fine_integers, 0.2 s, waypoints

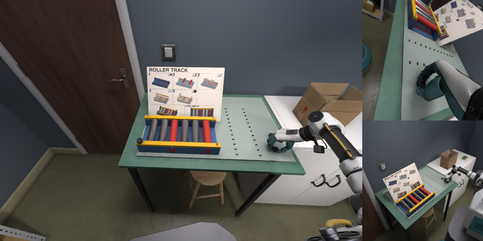R 392 -555 34, 0 0 -100, 70 71 0, 20, tips 16 29 124, 24 63 126, 6 64 126, -10 41 62, -21 40 57. Base. Camera 71 -24 653, 69 -14 -71, -20 -98 0
39195,-55518,3369,-11842,-29047,13,1992,1552,2860,12417,2417,6320,12564,649,6385,12570,-955,4059,6224,-2108,3963,5656,0,0,0

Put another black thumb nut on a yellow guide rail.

40502,-50620,7071,-10271,-29454,-123,543,1659,4243,12045,2294,5539,12372,632,5599,12292,-1000,4053,5803,-2081,3966,5383,83,-16,-8
